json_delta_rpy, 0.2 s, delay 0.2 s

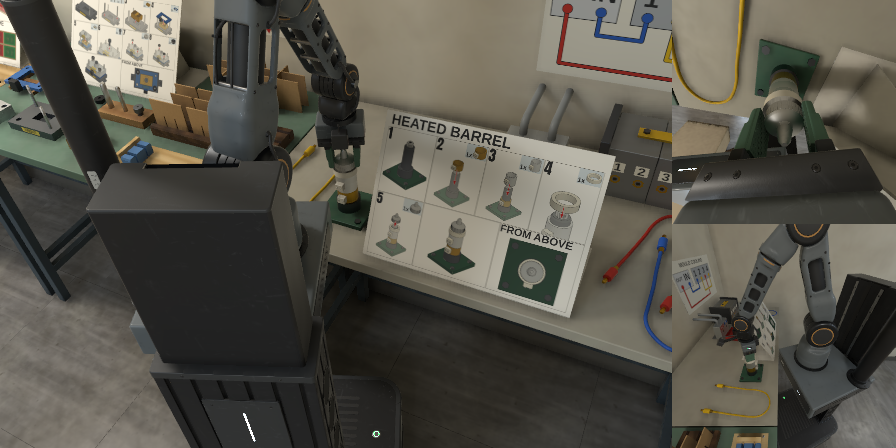R 322 -122 966, 1 -1 -100, 4 -100 1, 43. Base. Camera -715 -284 1769, 71 14 -69, 10 -99 -10

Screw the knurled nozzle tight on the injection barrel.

{"arm": {"position": {"x": -0.8, "y": -0.1, "z": -0.1}, "rotation": {"roll": 0.3, "pitch": -0.4, "yaw": -25.4}, "grip": 0.32}}
